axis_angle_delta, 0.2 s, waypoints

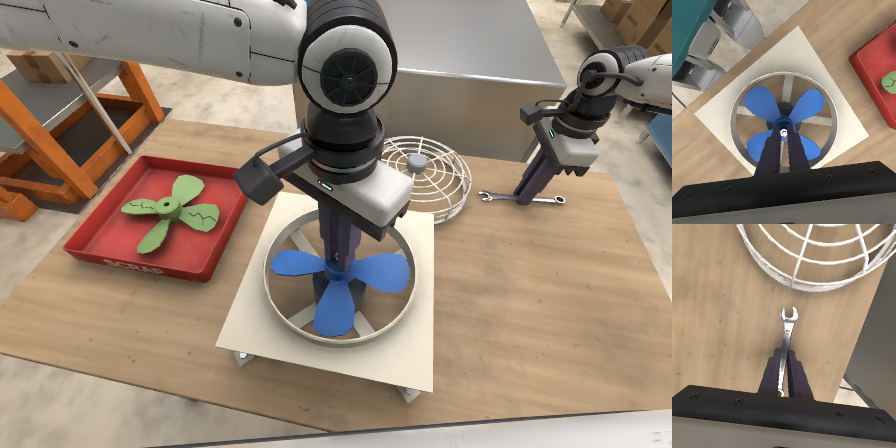R 550 -423 14, 0 0 -100, 98 -18 0, 12. L 359 -24 137, 1 0 -100, 69 72 1, 12. Base. Head -4 53. Camera 144 -5 491, 60 -4 -80, -7 -100 0

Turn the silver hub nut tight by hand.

right position: 0.0 0.0 0.0; gripper: 0.0
left position: 0.0 -0.2 0.0; rotation: 0.00 0.01 -1.00 53.8; gripper: 0.7
base: 0.0 0.0 0.0
head: 0.1 0.0
